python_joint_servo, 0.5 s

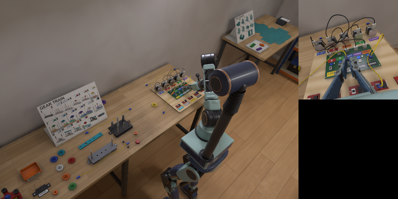R joints 32 51 -25 110 108 53 -143, 501 -350 78, 71 4 -70, 4 -100 -1, 11. Torso joints 394. Base. Camera -339 941 1384, 49 -51 -71, -65 -76 9
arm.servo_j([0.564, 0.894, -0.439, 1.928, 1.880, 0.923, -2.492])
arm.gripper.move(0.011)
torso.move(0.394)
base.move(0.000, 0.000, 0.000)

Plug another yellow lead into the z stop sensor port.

arm.servo_j([0.570, 0.939, -0.430, 1.917, 1.921, 0.924, -2.537])
arm.gripper.move(0.000)
